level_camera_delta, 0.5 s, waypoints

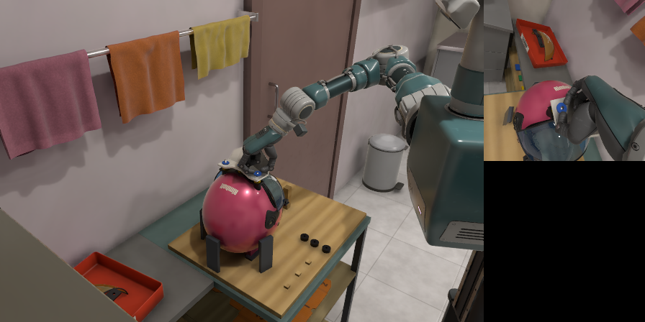R 43 572 927, -1 100 0, -99 -1 -16, 7, tips 17 31 107, 19 62 108, 6 44 65, -10 42 57, -22 42 52. Base. Camera 1639, 0 50 87, 100 0 0

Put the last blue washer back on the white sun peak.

R500509500500500500493t500503499i501495498m500500500r500500500l500500500 B500500500
